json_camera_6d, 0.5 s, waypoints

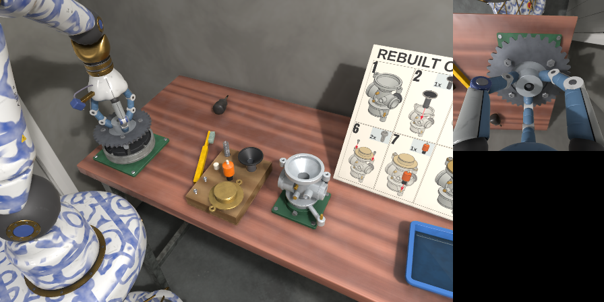R -267 -74 884, 10 72 68, -51 -55 66, 37, tips 0 -26 145, 24 14 146, -22 13 146. Base. Camera 633, -10 -71 -69
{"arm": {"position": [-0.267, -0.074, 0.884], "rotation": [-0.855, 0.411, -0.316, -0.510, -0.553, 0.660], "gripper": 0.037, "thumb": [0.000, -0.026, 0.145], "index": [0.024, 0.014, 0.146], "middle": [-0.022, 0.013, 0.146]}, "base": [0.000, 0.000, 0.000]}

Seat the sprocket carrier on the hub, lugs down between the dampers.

{"arm": {"position": [-0.265, -0.060, 0.898], "rotation": [-0.855, 0.413, -0.316, -0.510, -0.553, 0.658], "gripper": 0.022, "thumb": [0.000, -0.008, 0.136], "index": [-0.003, -0.002, 0.131], "middle": [0.002, 0.002, 0.133]}, "base": [0.000, 0.000, 0.000]}
